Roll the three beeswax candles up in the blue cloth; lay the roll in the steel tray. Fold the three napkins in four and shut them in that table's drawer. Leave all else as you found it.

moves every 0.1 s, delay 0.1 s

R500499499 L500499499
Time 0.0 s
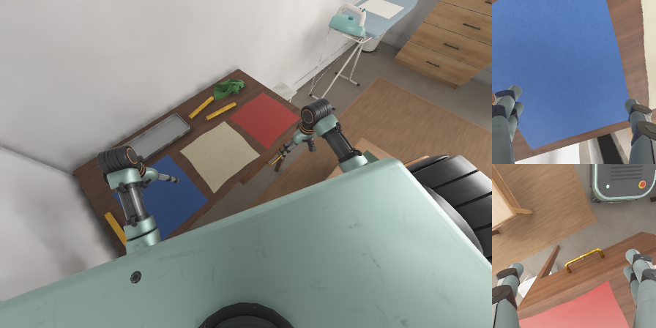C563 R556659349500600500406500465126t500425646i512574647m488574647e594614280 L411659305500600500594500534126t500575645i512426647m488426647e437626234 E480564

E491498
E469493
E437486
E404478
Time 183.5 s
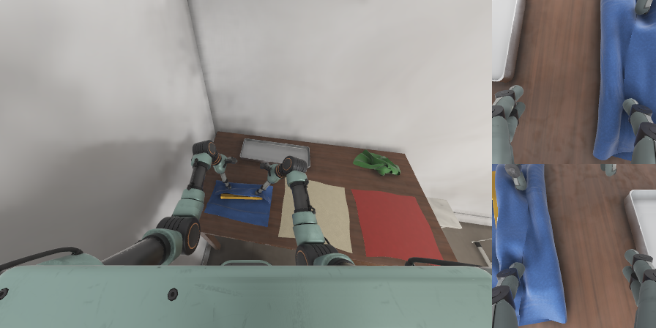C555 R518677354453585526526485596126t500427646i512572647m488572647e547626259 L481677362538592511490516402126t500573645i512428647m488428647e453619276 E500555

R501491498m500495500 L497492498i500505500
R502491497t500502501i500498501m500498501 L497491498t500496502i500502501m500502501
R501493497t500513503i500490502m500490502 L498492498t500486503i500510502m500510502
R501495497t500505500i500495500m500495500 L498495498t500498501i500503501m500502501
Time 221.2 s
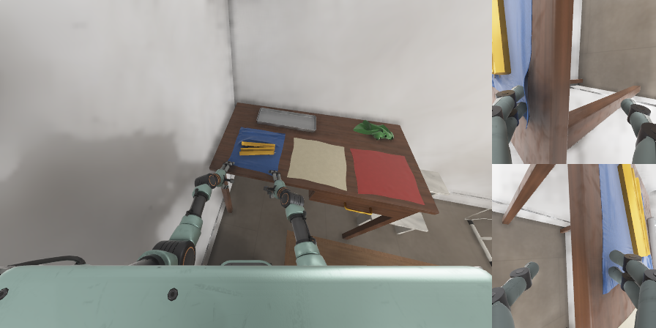C554 R532694358477565572516429569090t500446646i512553647m488552647e549629241 L475696370532572561483568428122t500570645i512431647m488432646e451626261 E500555

R497503491m500489501 L498501490
R497503491 L498502491
R498502492 L498502492m500509503
R498502492 L498501492
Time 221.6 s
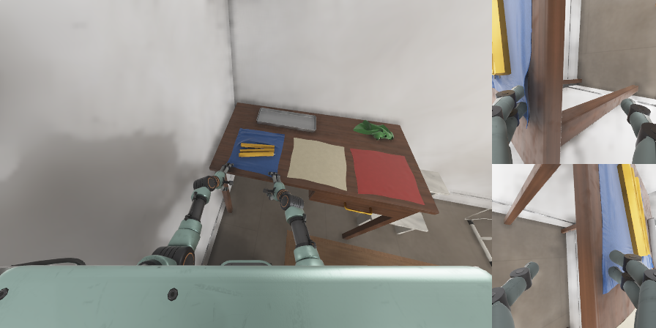C554 R531694355477565572516429569090t500446646i512553647m488552647e548629238 L474696367532572561483568428122t500570646i512431647m488431647e451627258 E500555

R498503493 L499501493
R499503493m500490500 L499501493
R499502493 L499501493m500509502
R499502493m500490500 L499501494
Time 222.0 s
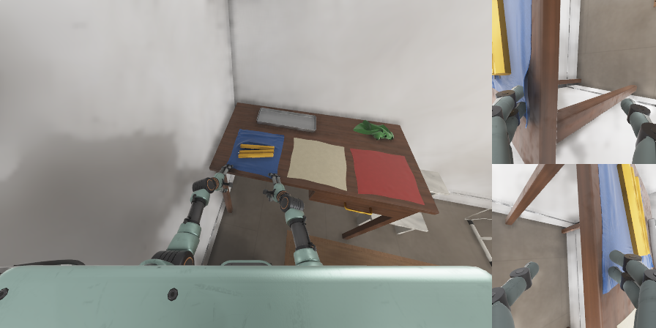C554 R531694354477565572516429569090t500446646i512553647m488552647e547629237 L474696366532573561483568428122t500570646i512431647m488431647e451627255 E500555

L499501496
R499503496m500491500
Rm500492500 Lm500508502
L500502498
hold
Rt500503500i500499500m500495500 Lt500497501i500503501m500504501
R499501498498500500500t500507500i500496500m500494500 L500500498t500489503i500509502m500508502
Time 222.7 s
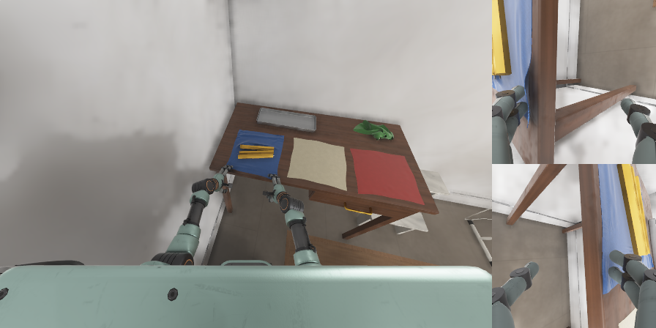C554 R531694353477565572516429569090t500446646i512553647m488552646e547629236 L473696365532572561483568428121t500570646i512431647m488432647e450627255 E500555

Lt500497500i500502500m500501500
R500500499t500505500i500496500 L501499500t500489502i500508502m500510502
Rt500504500i500496500m500492501 L501499500500500500500t500503498i500501499m500503500
R500500500t500505500i500496500m500491501 L500499501t500501498i500502499m500505500
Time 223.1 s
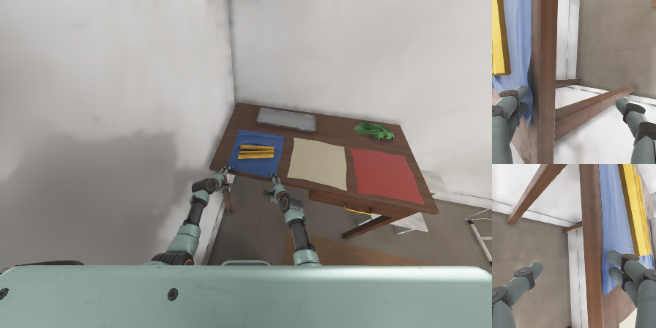C554 R531694353477566571516430570080t500453646i512548647m488552646e547629236 L474696365532573561483568428108t500561647i512437648m488434647e451627254 E500555

R500500500500499500500t500506500i500496500m500490501 L500499501501500499500t500502498i500501499m500504500
Rt500506500i500495500m500489500 Lt500498499i500503499m500505500
R500501500500500500500t500506500i500495500m500489500 L501498501t500497500i500504500m500505500
R500501500t500502500 L501498501501500500500t500497500i500504500m500505500
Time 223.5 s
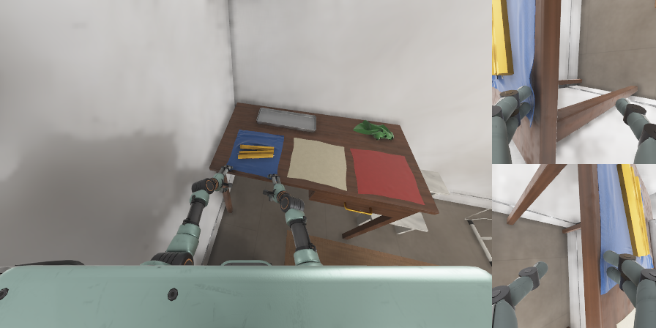C554 R531693353476565572515430569071t500459646i512544647m488549646e547629237 L474695366533572562484568429107t500562645i512439647m488436646e450627255 E500555

R500501499500500501500t500495500i500501500m500494500 L500498501t500497500i500504500m500506500
R500501499m500494501 L500498501501500500500m500506500
R500501499500500500500t500497500i500500499m500492501 L500498502t500498500i500505500m500506500
R500500500i500499500m500491501 L501498501501500500500t500498500m500506501
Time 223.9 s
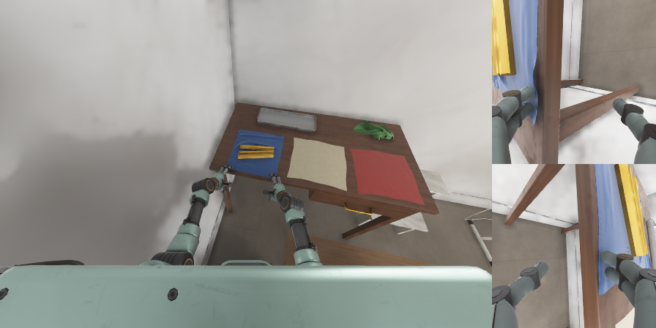C554 R531693354476564573516429568072t500456646i512543647m488547646e548629237 L474695366533571563484569430100t500559646i512443647m488441646e450627255 E500555

R500501500500500500500t500502500i500498500m500494500 L501498501t500497500i500505500m500507501
R500501500t500504500i500497500m500497500 L501498501501500499500t500497500
R500501500500499500500t500506500i500495500m500496500 L500498501t500497500i500505500m500506500
R500500500t500506499i500495500m500495500 L500499501501500500500t500497500m500505500
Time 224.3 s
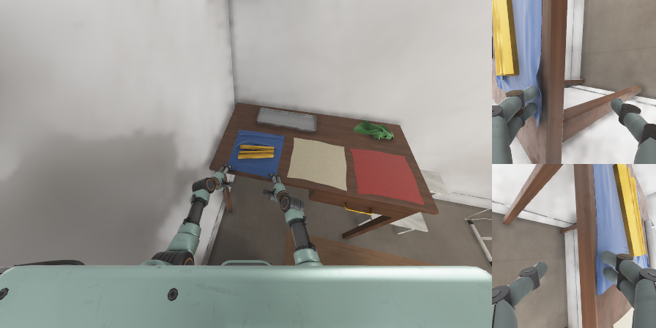C554 R531693355476564573516428568068t500459646i512541647m488546647e548629237 L474694367533570564484571431092t500556646i512448646m488445647e450627255 E500555

R500500500501500500500t500507499i500494500m500493500 L500498501t500497500i500505500m500505500
R500500500t500507499i500494500m500491500 L501498501501500500500t500497500i500503500m500506500
R500500500t500508499i500493499m500490499 Lt500496500i500505500m500506500
R500500500500500500500t500508499i500492499m500488499 L500498501501500499500m500506500
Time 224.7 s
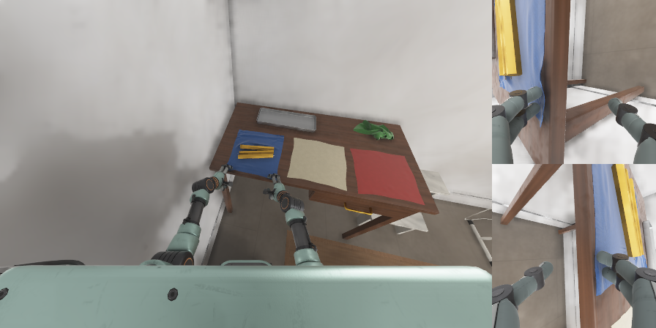C554 R531692355476563574515427566053t500468645i512535647m488542647e548629237 L474694368533569565484572432084t500552645i512453646m488449646e451627255 E500555

R500501500t500508499i500491499m500487499 L500498501502500499500t500491500i500505500m500506500
R500501499500500500500t500494501i500502500m500493500 L500498501t500497500m500506500
Rt500493501i500502500m500493500 L501498501t500492500i500505500m500506500
R500502499500499500500t500493501m500492500 L501498501501500500500t500499500m500506500
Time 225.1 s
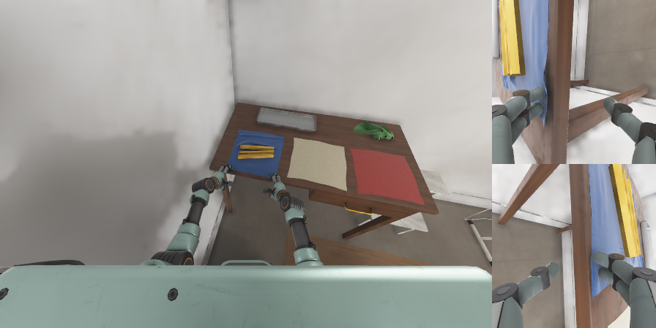C554 R531692356477562575515426566049t500470645i512532646m488539646e548629237 L474693369534567566485573433074t500546646i512457646m488453646e450627256 E500555

R500501500t500504500i500497500m500497500 L501498501t500493500i500505500m500506500
R500500500500500500500t500509499i500495500m500495500 L500498500501500500500t500496500m500505500
R500500500t500508499i500495500 L500498501t500496500i500505500m500505500
R500500500500500500500t500505500i500496500m500495500 L500498501501500500500t500496500m500505500
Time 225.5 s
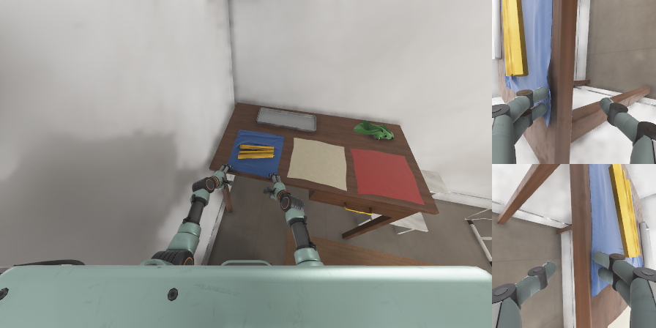C554 R532692356476561576515425565045t500472645i512531646m488538646e548629237 L475692369534566567485574434064t500540646i512461646m488458646e450627256 E500555

R500500500t500504499i500494499m500493499 Lt500495500i500505500m500505500
R500500501501500500500t500505499i500493499m500493499 L501498500501500499500t500495500i500504500m500505500
Rt500506499i500493499m500492499 L501498501t500495500i500505500m500505500
R500500500t500506499i500493499m500492500 L500498501501500500500t500496500i500505500m500505500
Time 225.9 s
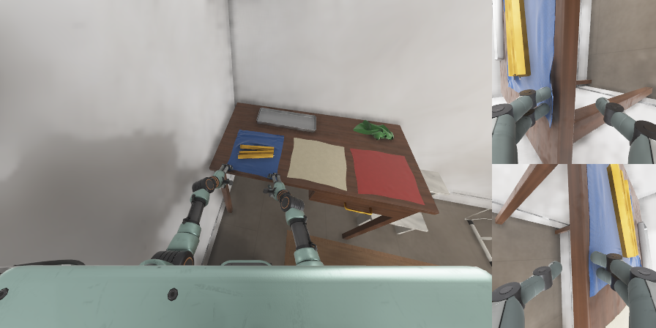C554 R532691357477560577515424564035t500479644i512527646m488535646e548629238 L475692370534565568485575435054t500535646i512465647m488462646e450627256 E500555

Rt500506499i500492499m500491500 L500498501t500495500i500505500m500505500
R500500499500499500500t500506499i500491499m500490499 L500498501501500500500i500505500m500505500
R500501499t500501500i500494499m500493499 L500498501t500495500i500505500m500505500
R500501499500500500500t500499501i500496500m500495500 L500498500501500500500t500497500i500505500m500505500
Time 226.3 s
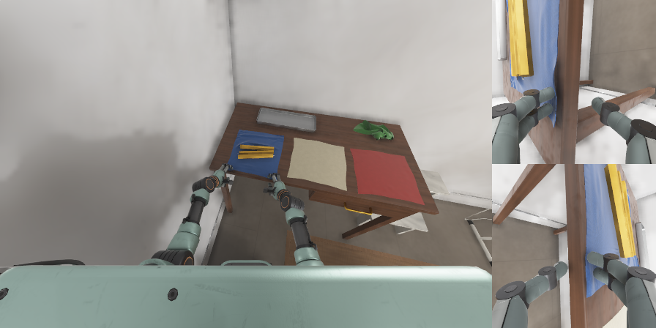C554 R532691358476559577514424563025t500485643i512523646m488531646e548629238 L475691371534564569485576437044t500530646i512470647m488466647e450627256 E500555

R500502499500500500500t500490503i500501501m500492501 L500498500502500500500m500505500
R500501499500500500500m500491500 Lm500505500
R500501499500500500500m500490500 Lt500499500i500501500m500502500
Rm500489499 Lt500494498i500505499m500504499
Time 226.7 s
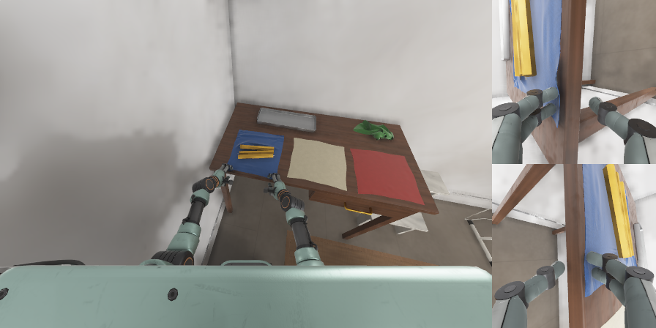C554 R532690358476558578514423562033t500477645i512524647m488529647e548629238 L475691371534563570485577438040t500528646i512472647m488470647e451627256 E500555

Rm500489499 Lt500499500i500501500m500504500
Rm500488499 Lt500501500i500501500
Rm500488498 Li500501500m500505500
Rt500502500i500498500m500494499 L500500500501499499500t500500501m500502500
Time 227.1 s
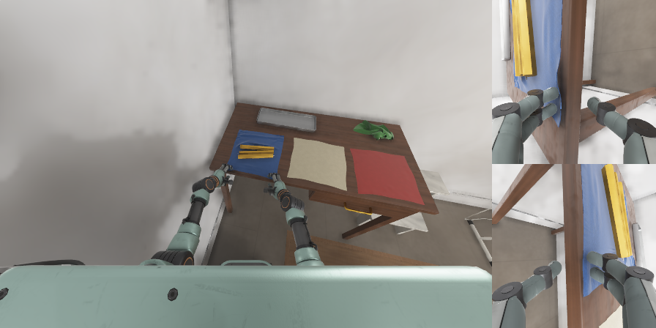C554 R532690358477558578514422562033t500475646i512524647m488527648e548629238 L475690371534563570485577438038t500527645i512473647m488471647e451627256 E500555

R500503498501500500500t500506499i500495499m500493498 L501501499502499499500t500495499i500504499m500504499
R500502497502500500500 L500500498502500499500t500491498i500507498m500507498
R500501497t500505499i500496499m500492498 L500499498502500499500t500486495i500512497m500512497
R499500497501499500500t500504499i500497499m500491498 L500499498t500489497
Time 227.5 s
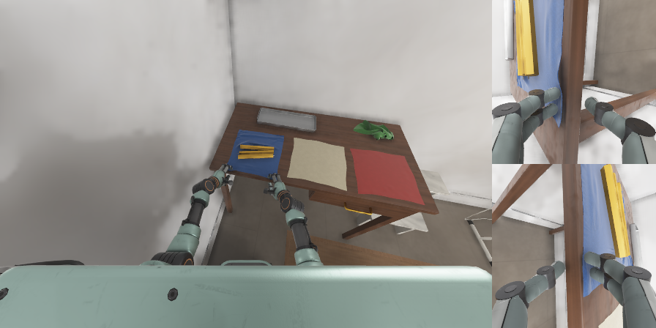C554 R532690358477556580514421560026t500481645i512520646m488527647e548629237 L475690371535560572487579441026t500518643i512477646m488474646e450627254 E500555

R499500496502499500500i500496499m500491498 L500499497501500500500t500490496i500511497m500512497
R499500496502500500500t500503499i500496499m500491498 L500500496502500500500t500497500i500507499m500508499
R499499496502500500500t500504499i500496499m500491498 L500500497t500503502i500503500m500504500
R499499497502500500500t500504499i500496499m500491498 L500500497501500499500
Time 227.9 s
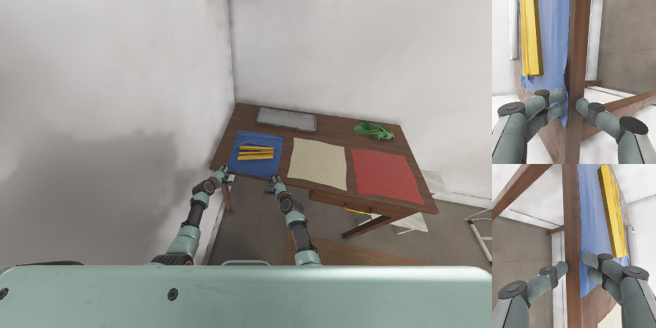C554 R532690357476553581513419557018t500485644i512517645m488523646e548629236 L475689371535558574487581443014t500512642i512482645m488479646e450628253 E500555

R500499497502500499500t500505498i500496499m500491498 L499499497502500499500t500503502i500503500m500503500
R499499497502500499500t500505499i500496500m500491498 Lt500499501m500504500
R499499497502500500500t500505498i500495499m500490497 L500498498502500500500t500497499i500504499m500505499
R499499497t500504499m500491498 L500497498t500499502i500503501m500505501
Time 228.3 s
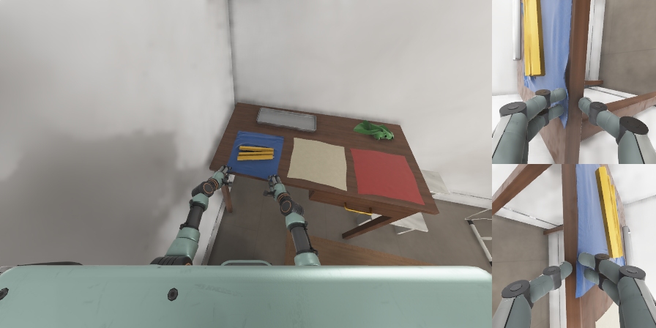C554 R532689356477550583513417554007t500491642i512512644m488518646e548629234 L475689370535555576488583445013t500513643i512484645m488481646e450628252 E500555

R500499497t500505499i500495499m500490498 L500497498t500499502m500509501
R500499497500500500500t500502500 L500497498i500502501m500504500
Rt500505499i500494499m500489497 L500497498t500497500i500504500m500506499
R499500497t500506498i500494498m500488496 Lt500495500i500505500m500508499
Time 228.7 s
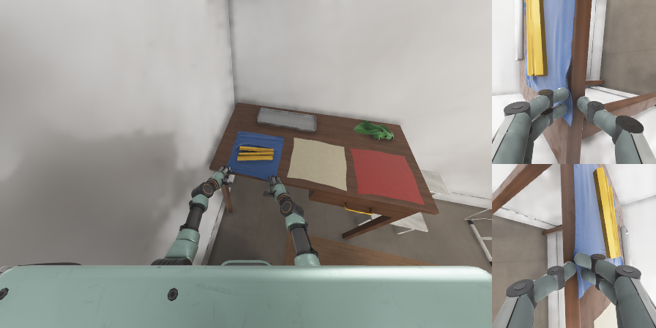C554 R532688356477550584512416553000t500494641i512508644m488515646e548629234 L475688369535555576488583445010t500512645i512486646m488484647e450628251 E500555

Rt500506497i500494498m500488496 L500498499i500505500m500506499
Rt500505498 L500498499t500496500i500505500m500507499
Rt500500501i500498500m500493498 Lt500496500i500505500m500507499
Rt500496502i500501501m500496499 Lt500496500i500505500m500507499
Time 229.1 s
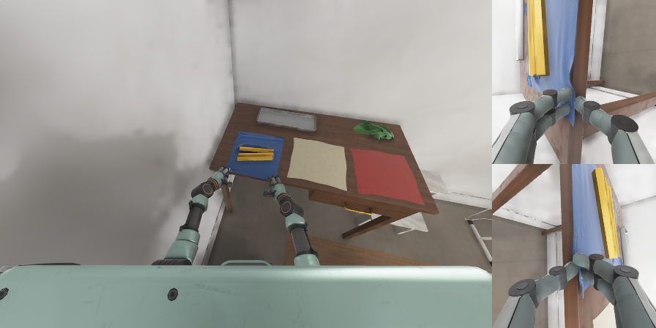C554 R531688356477550584512416553000t500497641i512507644m488513645e548629234 L475687369535555576488583445001t500507645i512490647m488488648e450628251 E500555

Rt500495503m500497500 Lt500501500i500506499m500503499
Rt500497502m500496500 Lt500501500i500507499
Rt500500501i500499500m500495498 Lt500499500i500503499m500504499
Rt500501500i500500501m500495499 Lt500493497i500507497m500507497
Rm500494499
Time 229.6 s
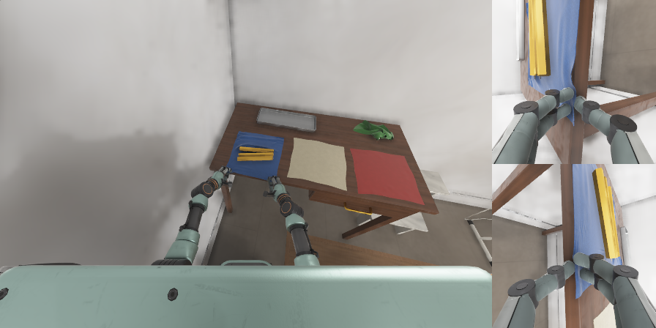C554 R531688356477550584513416553000t500494643i512507645m488514646e548629234 L475687370535555576488583445000t500507646i512491648m488489647e450628251 E500555

hold
Ri500499500
hold
Rt500501500m500494498
hold
R499502498
R499502497i500499500 L500501499
R499501496 L500501498
R499501496t500501500m500493498 L500501498i500505498
